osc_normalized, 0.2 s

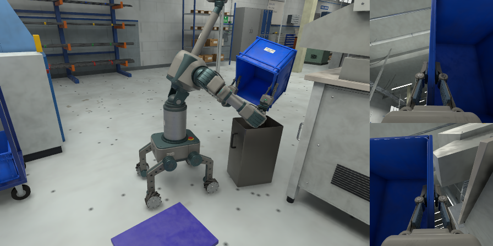R 625 -224 797, 30 -10 95, 44 -87 -23, 12. L 532 62 796, 30 -11 95, 44 -87 -24, 12. Base. Camera -446 -1356 1135, 33 86 -40, 94 -35 2

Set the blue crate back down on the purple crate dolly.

[0.000, 0.000, 0.000, 0.000, 0.000, 0.000, 0.99, 0.000, 0.000, 0.000, 0.000, 0.000, 0.000, 1.00, 0.000, 0.000, 0.000]
